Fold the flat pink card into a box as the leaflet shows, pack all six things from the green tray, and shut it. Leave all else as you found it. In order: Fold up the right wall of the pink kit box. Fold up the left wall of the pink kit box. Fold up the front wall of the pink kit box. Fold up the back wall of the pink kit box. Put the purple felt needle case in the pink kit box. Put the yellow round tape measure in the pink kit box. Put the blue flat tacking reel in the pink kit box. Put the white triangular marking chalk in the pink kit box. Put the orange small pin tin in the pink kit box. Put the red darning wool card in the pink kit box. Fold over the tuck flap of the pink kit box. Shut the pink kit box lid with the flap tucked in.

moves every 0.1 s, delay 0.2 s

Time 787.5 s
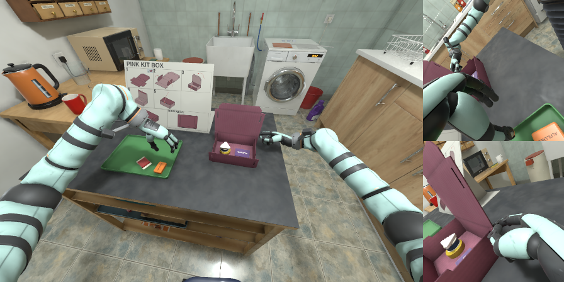C545 R547608343411534471475516596000t528566579i524592602m504533554e605590261 L457594326500600500401500515042t512488604i517433605m503432605e398581277 E502531

L479519492500505500500
L485514494
hold
hold
hold
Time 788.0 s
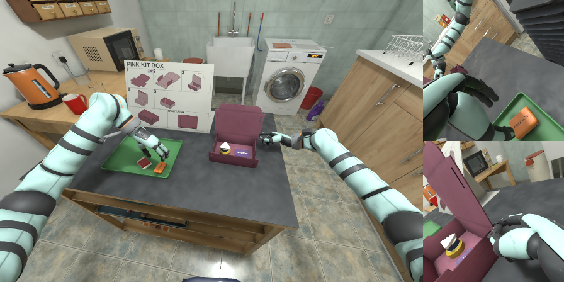C545 R547609344411535471475516596000t528566579i524592602m504533554e605590261 L449601323501600501403500526042t512488604i517433605m503432605e395584273 E502531

hold
hold
L500499499
L501499499
hold
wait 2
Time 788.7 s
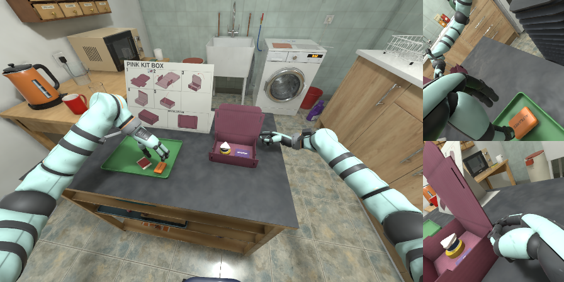C545 R547609344411534471475516596000t528566579i524592602m504533554e605590261 L450601323500600500403500526042t512488604i517433605m503432605e395584273 E502531

L498510496500501500500t500502500i500498500m500499500
L496521493500502500500
L496525494500502500500
L498524496
L499519497
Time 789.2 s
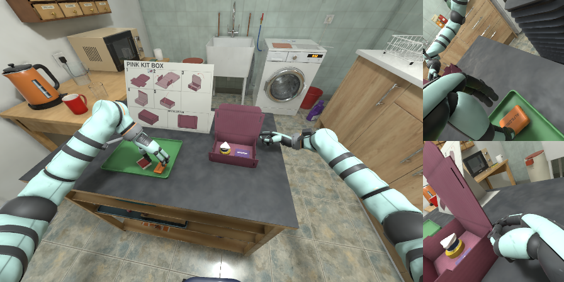C545 R547609344411534471475516596000t528566579i524592602m504533554e605590261 L448609322500600500404500528045t512489604i517432605m503432605e395589270 E502531

L500514498e507511498
L500507499e506508500
hold
hold
hold
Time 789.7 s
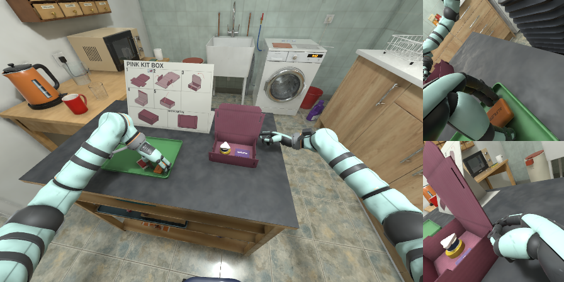C545 R547608343411534471475516596000t528566579i524592602m504533554e605590261 L448615321500600500404500528045t512490604i517431605m503431605e397593268 E502531

Lt500494500i500506500m500506500
Lt500489500i500511500m500511500
L500499499t500496500i500502500m500501500
Lt501491498i500505499m500502499
Lt501485497i500509498m500504499
Lt501484497i500511498m500507499
Lt501486497
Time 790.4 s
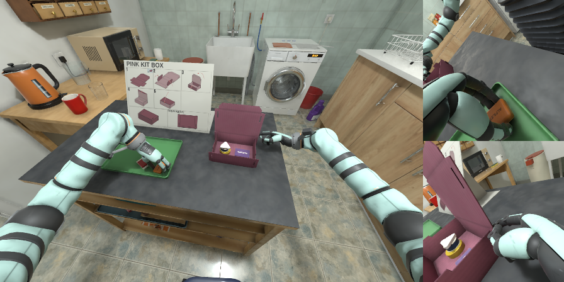C545 R547608343411534471475516596000t528566579i524592602m504533554e605590261 L448616321500600500404500528032t513482604i517438605m503437605e397593268 E502531

Lt501485497i500511498m500506499
L500489499500499500500t501485496
L501471499500495500500
L508459500500493500500t502485496
L518456503500492500500
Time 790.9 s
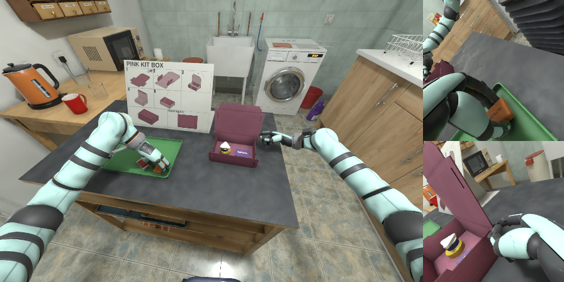C545 R547608343411534471475516595000t528566579i524592602m504533554e605590261 L448614321500600500404500527027t512479604i518440605m503439605e396592268 E502531

L523464504500489500500e509486516
L520480504500484500500
L519491503500482499500
R499498499 L522494503500482499500
L527496505500482500500
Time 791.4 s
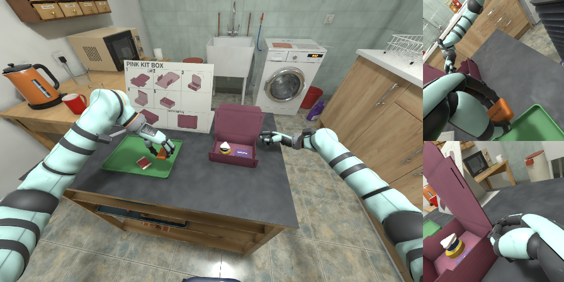C545 R547609343411534471475516595000t528566579i524592602m504533554e604590261 L458596323499600500400499503027t513479604i518440605m503439605e397584275 E502531

L531497506501481500500
L534497506501481499500e522507510
L535498506501482499500
L535498507501482500500
L535498507501482500500
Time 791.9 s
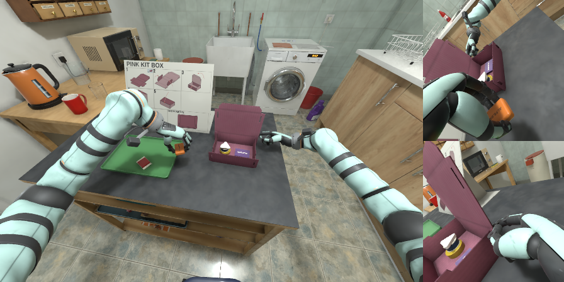C545 R547608344411534471475516595000t528566579i524592602m504533554e605590261 L473594326499600500404499471027t513479604i518440605m503439605e403585279 E502531

L535498506501481499500
L535498506500481499500e529499512
L535497507500482500500e532498512
L534498507501482500500
L534498506501481500500
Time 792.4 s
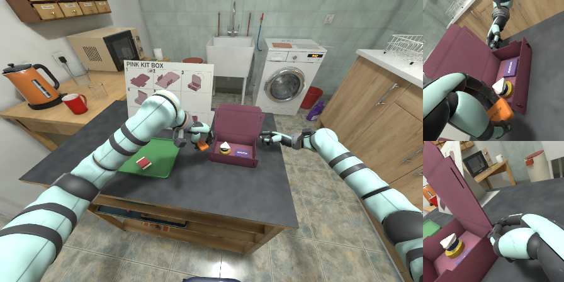C545 R547609344411534471475516595000t528566579i524592602m504533554e605590261 L494594331500600499422499437027t513479604i518440605m503439605e421583287 E502531

L535498506501481500500
L535498506501482500500
L534498506501482500500
L532498506501481500500
L529499505501481500500
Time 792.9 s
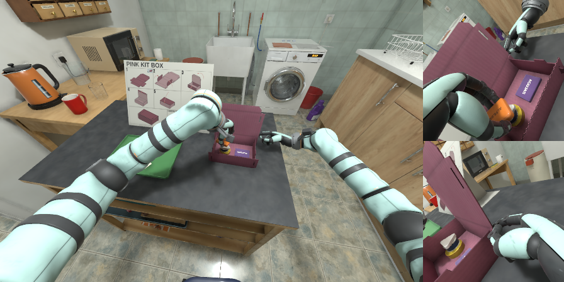C545 R547608343411534471475516596000t528566579i524592602m504533554e604590261 L514593335500600499449499414027t513479604i518440605m503439605e440578292 E502531

L526504505501484500500
L524512505501487500500
L518524504500491500500
L509537502
L503540501
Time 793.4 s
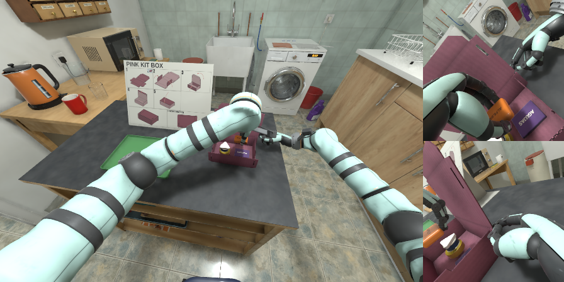C545 R547609343411534471475516596000t528566579i524592602m504533554e604590261 L530597339500600500477500403027t513479604i518440605m503439605e457575290 E502531

L499531501501500500500
L499518499
L499507498
hold
hold
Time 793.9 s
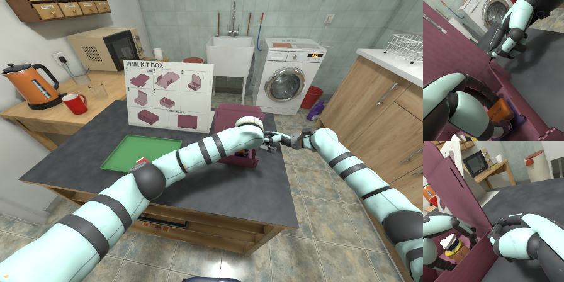C545 R547608343411534471475516596000t528566579i524592602m504533554e604590261 L531614340500600500479500402027t513479604i518440605m503439605e458581288 E502531

hold
hold
L498498499
hold
L498498499
hold
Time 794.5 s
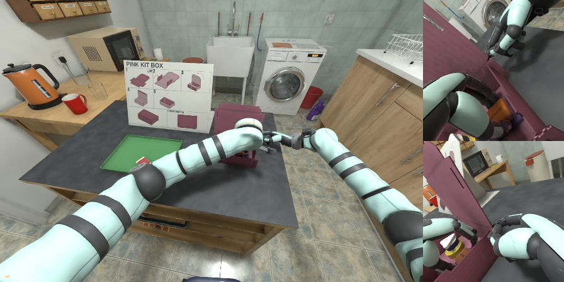C545 R547608343411534471475516596000t528566579i524592602m504533554e604590261 L531614340500600500479500402027t513479604i518440605m503439605e458581288 E502531

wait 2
L499499499t500492498i499505499m500503499
Lt499500500i500501500m500501500
Lt500501500i500499500m500499500
L499498499t500501500i500498500m500498500
L499496499t500501500i500497500m500497500
L499492498t500502500i500497500m500497500
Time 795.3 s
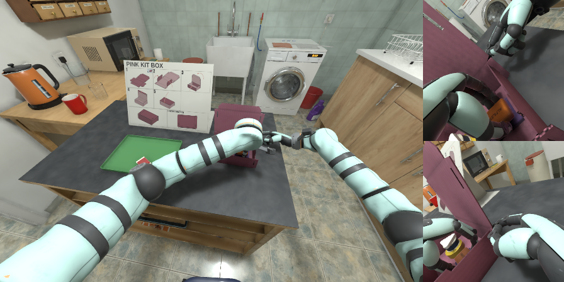C545 R547608344411534471475516596000t528566579i524592602m504533554e604590261 L531614340500600500479500402030t513482605i518439605m503439606e458581288 E502531

L499479498t500509500i500492500m500492500
L498465499t500510500
L493456498
L485455497500501500500e491481509
L470469496500504500500e472488510
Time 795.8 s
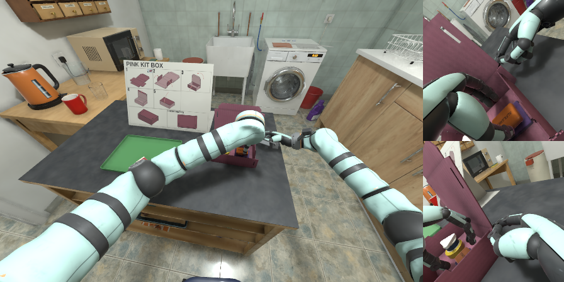C545 R547608343411534471475516596000t528566579i524592602m504533554e604590261 L531605340500600500479500402044t513488605i518431605m503431606e458578289 E502531

L456484494500507500500
L449495493499508500500
L448499493499507501500
L448500493499507501500
L448501493499507500500e449505491
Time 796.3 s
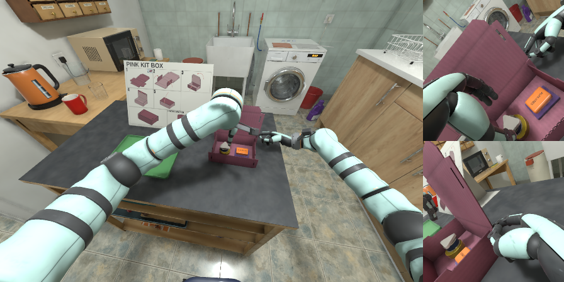C545 R547609344411534471475516595000t528566579i524592602m504533554e604590261 L513592338501600501470501405050t513492605i518430605m503429606e441576292 E502531

L448501493499507500500e449502488
L448501493499507501500e453503484
L448501493499507501500e456504480
L448501493499507500500e459505477
L448500493499507500500e461504474
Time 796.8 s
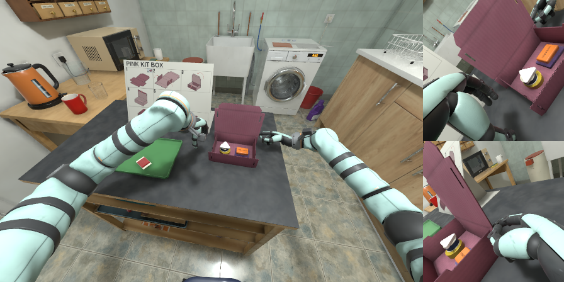C545 R547608343411534471475516596000t528566579i524592602m504533554e605590261 L483593334500600501456501410050t513492605i518430605m503429606e408580284 E502531

L448501493499507500500e463502473
L448501493499507501500e466501472
L448501494500508501500e470501471
L449501494500509500500e473500471
L452504493499509500500e478502473
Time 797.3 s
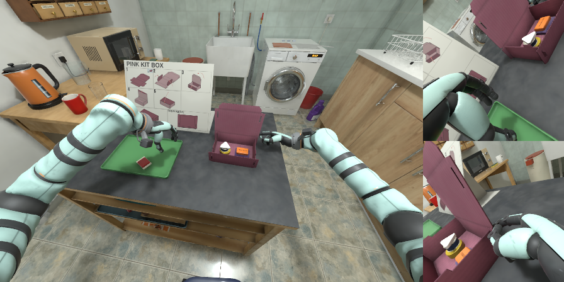C545 R547608344411534471475516596000t528566579i524592602m504533554e605590261 L454593331500600500444500417050t513492605i518430605m503429606e388581268 E502531

L458513494499506501500
L468520496
L482514497
hold
L500499499
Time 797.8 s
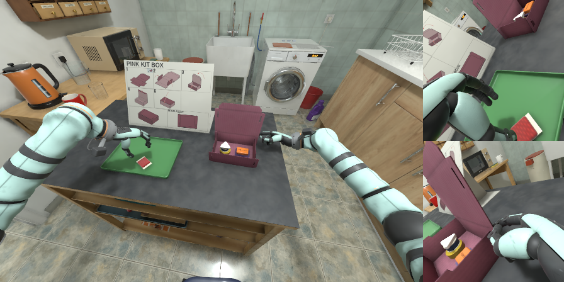C545 R547608344411534471475516596000t528566579i524592602m504533554e605590261 L432600329500600500436500424050t513492605i518430605m503429606e380584255 E502531

hold
hold
hold
L501498499
L502498499
hold
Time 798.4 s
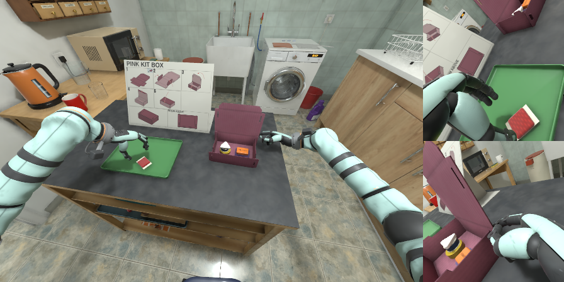C545 R547608344411534471475516596000t528566579i524592602m504533554e605590261 L432600329500600499436499423050t513492605i518430605m503429606e380584255 E502531

hold
hold
L499510499
L499522499501501500500
L499526499
L499525499e509519493
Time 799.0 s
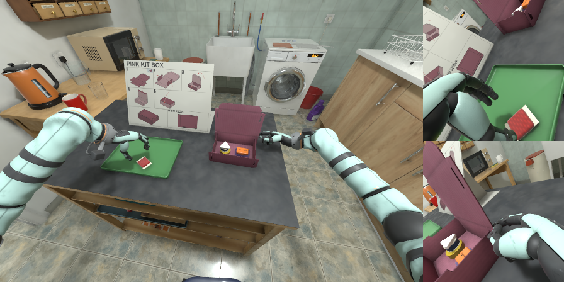C545 R547608344411534471475516596000t528566579i524592602m504533554e605590261 L432604329500600500436500424050t513492605i518430605m503429606e380587254 E502531

L499520499500500500500e508516495
L500513498e505510497
L500506499
hold
hold
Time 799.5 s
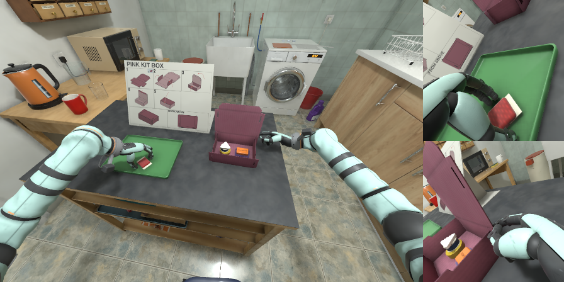C545 R547609344411534471475516595000t528566579i524592602m504533554e605590261 L432615329500600500435500424050t513492605i518430605m503429606e383594251 E502531

Lt500497500i500503500m500503500
Lt500491500i500508500m500509500
Lt500498500i500501500m500501500
Lt500493499i500504499m500502499
Lt501487498i500508499m500504499
Lt501483497i499511498m500507499
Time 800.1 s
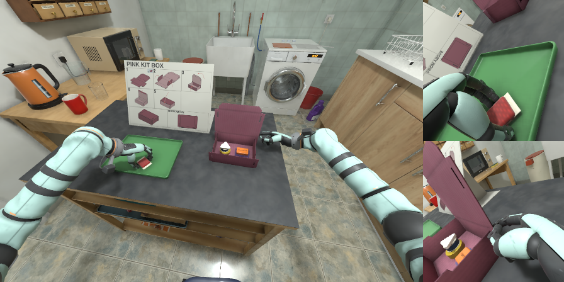C545 R547609344411534471475516596000t528566579i524592602m504533554e605590261 L432616329500600500435500424041t513487605i518434605m503434605e383594251 E502531

Lt501486497i499509498
Lt501486497i499511498m500506499
L500496499
L501481499500499500500
L503465499500498500500t501485497i500510498
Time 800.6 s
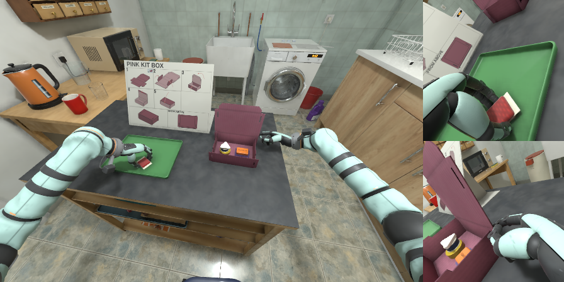C545 R547608344411534471475516596000t528566579i524592602m504533554e605590261 L432616329500600500435500424031t513482604i517438605m503437605e383594251 E502531

L512458500500498500500
L523459502500497500500e504480525
L535470503500494500500e513487529
L545483504500492499500e521493532
L550490505500492499500e527498532
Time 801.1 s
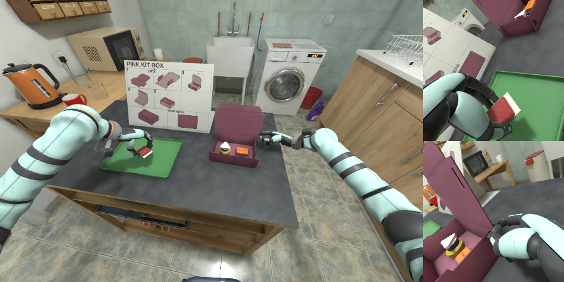C545 R547608344411534471475516596000t528566579i524592602m504533554e605590261 L441597330499600500440499420031t513482604i517438605m503438605e383583262 E502531

L551495505500492500500e532500532
L551496504501493500500e535500531
L552497504501494499500e538501529
L551497505501493499500e541499527
L551497505501493500500e543497524
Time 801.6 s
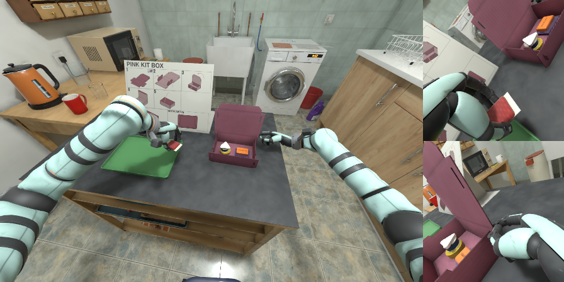C545 R547609344411534471475516595000t528566579i524592602m504533554e605590261 L467594333499600500452499413031t513482604i517438605m503438605e396581276 E502531

L551497504500494500500e545497522
L551497504500493499500
L550497504501493499500
L550497504501493499500
L550497504501493499500
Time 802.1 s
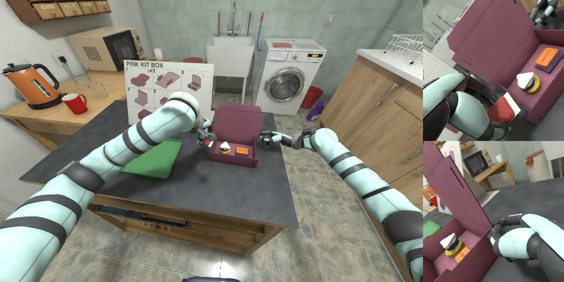C545 R547608343411534471475516596000t528566579i524592602m504533554e604590261 L498593336499600500465499406031t513482604i517438605m503438605e425578290 E502531

L550498505501494499500
L548504505500493499500
L544511504500493500500
L530525503
L514536503501499499500
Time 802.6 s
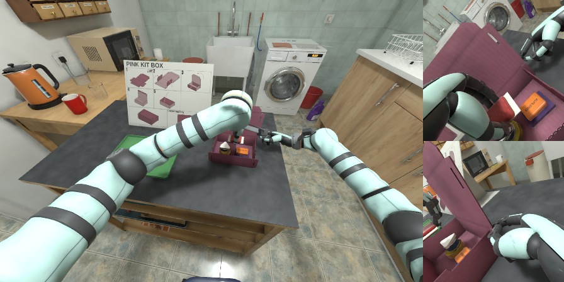C545 R547608343411534471475516596000t528566579i524592602m504533554e604590261 L525596339499600499478499402031t513482604i517438605m503438605e453572292 E502531

L503533502
L499523501t500485496
L499512500
hold
hold
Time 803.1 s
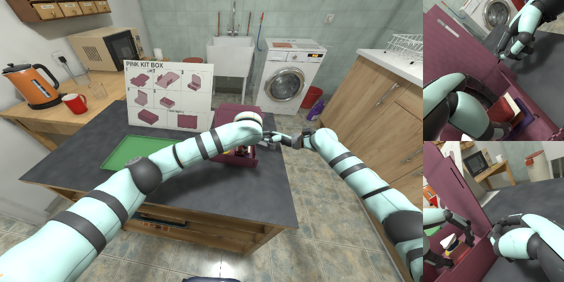C545 R547608343411534471475516596000t528566579i524592602m504533554e604590261 L530610341499600500479500402031t512482604i517438605m503438605e456578290 E502531

hold
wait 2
L498498498
L497498498
hold
hold
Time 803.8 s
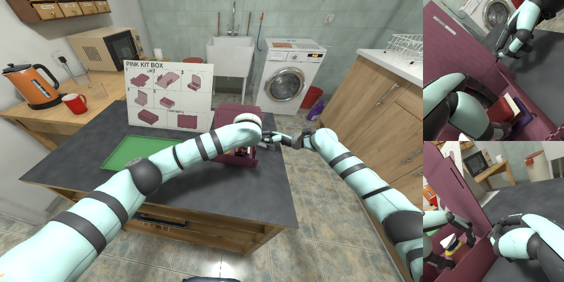C545 R547608343411534471475516596000t528566579i524592602m504533554e604590261 L530610340500600500479500402031t512482604i517438605m503438605e455578290 E502531

hold
R499498499500499500500 L499499499t500493499i500505500m500503500
R500498499500497500500 Lt500501500i500501500m500501500
R500498500500497500500 Li500499500m500499500
R500498500500497500500 L499497499t500501500i500498500m500498500
R500498499500497500500 L499496499t500501500i500497500m500497500
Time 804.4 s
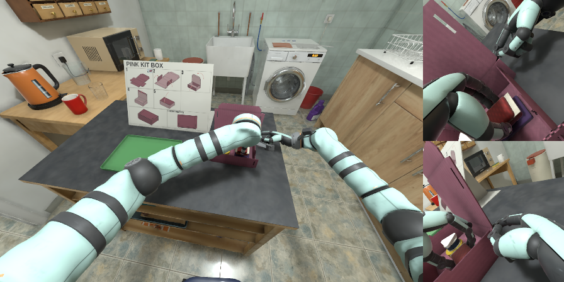C545 R547608344411534468472516595000t528566579i524592602m504533554e603590262 L529610341500600500479500402033t512483604i518438605m503437605e455578290 E502531

R499498499500497500500 L499493498t500502500i500497500m500497500
R499498500500497500500 L498480497t500504500i500497500m500497500
R500498500500497500500 L498467497t500504500
R500498500500497500500 L500459496502500499500t501503500
R500498499500497499500 L502455495505500499500
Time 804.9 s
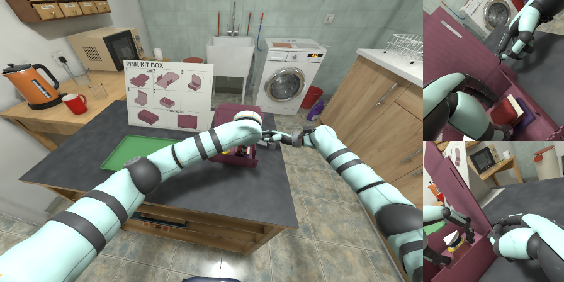C545 R548608344413534463467516593000t528566579i524592602m504533554e601589265 L529604340500600500479500402040t512486604i518434605m503433605e456575291 E502531

R499498499500497499500 L504454494510500498500
R499498500501497500500 L506455494515500497500e500483504
R500498500501497500500 L506455495516500497500
R500498499500497500500 L507456497516500497500
R499498497e493503504 L508464508514500497500
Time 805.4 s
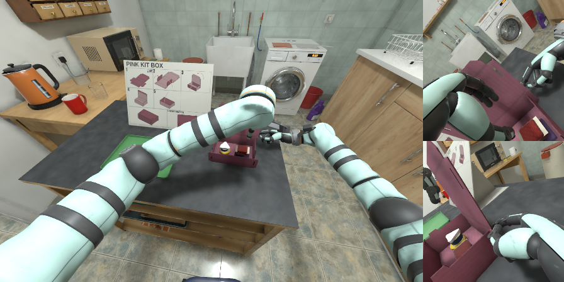C545 R548609344416534459462516591000t528566579i524592602m504533554e599587268 L531583339503599515479515403043t513488604i518433605m503432605e456568293 E502531

R498497496e495506501 L508474521512500497500
R498497496 L507485530509500498500
L506492531507500498500
L503497519
L500499505502500499500
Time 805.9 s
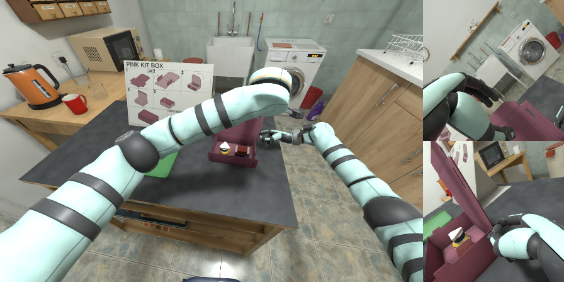C545 R548608343417534456460516590000t528566579i524592602m504533554e597589268 L537566349508592539481540410043t513488604i518433605m503432605e460558294 E502531

L498499500
hold
hold
hold
L499499498
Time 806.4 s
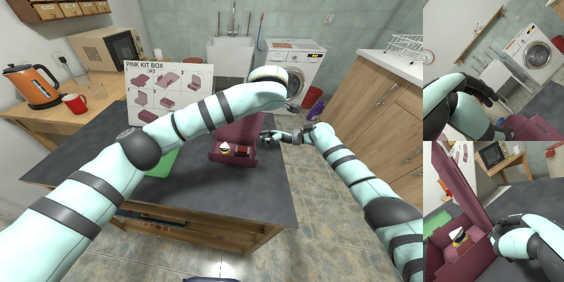C545 R548608343417534456460516590000t528566579i524592602m504533554e598589268 L537566353509591541481542411043t513488604i518433605m503432605e460558294 E502531

L500499498
hold
R499498498
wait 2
L498504499500498500500t500495500i500505500m501505500
L499509499500495500500
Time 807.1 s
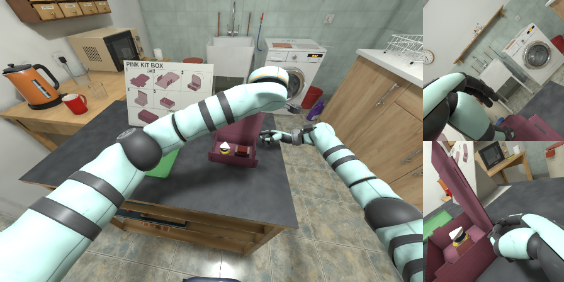C545 R548608343417534456460516590000t528566579i524592602m504533554e598589268 L538566353509591541481542411043t513488604i518433605m503432605e460558294 E502531

L499509499500495500500t500495500i500505500m500505500
L499508499500496500500t500496500i500505500m500505500
L499507499500496500500t500496500i500505500m500505500
L499505499500496500500t500496500i500505500m500505500
Lt500496500i500505500m500505500
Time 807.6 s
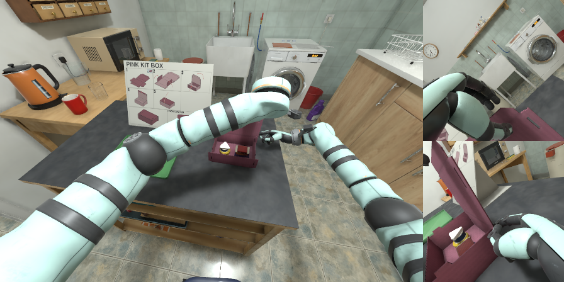C545 R548608343417534456460516590000t528566579i524592602m504533554e598589268 L538572353505591542489542410029t513482604i518441605m504440605e463561292 E502531

Lt500496500i500505500m500505500
Lt500496500i500505500m500505500
Lt500496500i500505500m500505500
Lt500496500i500505500m500505500
Lt500496500i500505500m500506500
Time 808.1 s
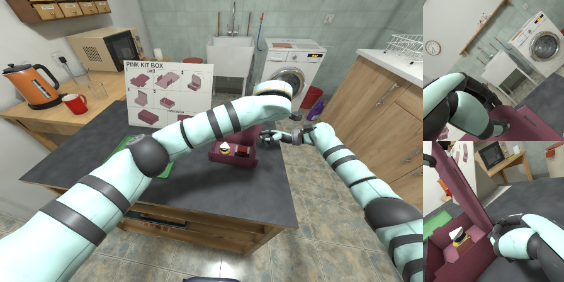C545 R548608343417534456460516590000t528566579i524592602m504533554e598589268 L538572353505591542490542410016t513476604i517448605m504448605e464561292 E502531

Lt500495500i500506500m500506500
Lt500495500i500506500m500506500
Lt499495500i500506500m500505500
L498499499502500500500t499495500
L498499498508500499500t500494498i500505498m500503498e495502502
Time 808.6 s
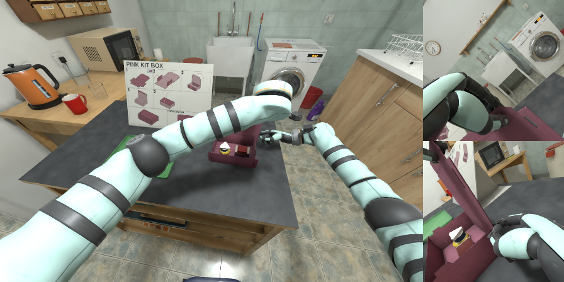C545 R548608343417534456460516590000t528566579i524592602m504533554e598589268 L538572353505591542490542410002t513470605i518456606m504456606e464561292 E502531

L498500497514500498500t502480491i499514494m500507496
L498501496517500498500t505467481i498521488m501511493
L498501495518500499500t506463478i499521487m501511493
L498501495518500498500
L499501494518500498500t506466479
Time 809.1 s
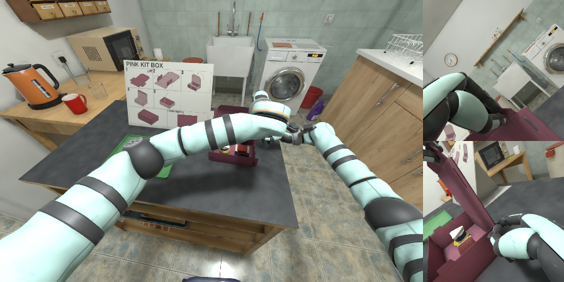C545 R548608343417534457460516590000t528566579i524593601m504533554e598589268 L537573352507578563491563423000t512468604i516460605m502458605e459566293 E502531

L499501494518500498500e496507499
Ri500499501 L498501495518500498500e497506499
L498502496518500498500e499508498
Ri500498501 L498502496518500498500e501508498
Ri500499501 L499502496518500498500
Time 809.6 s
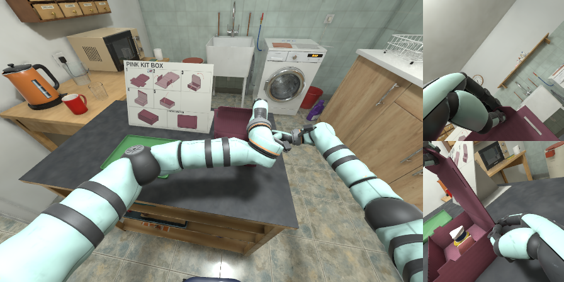C545 R548608343417534457460516590000t528566579i524594602m504533554e598589268 L537573351509552585494585448000t513467603i517459605m504457605e457571292 E502531

Ri500498501 L499502497517500498500
L499501497511500499500t505468480m501512492
Ri500496501
Ri500497500
Ri500498500
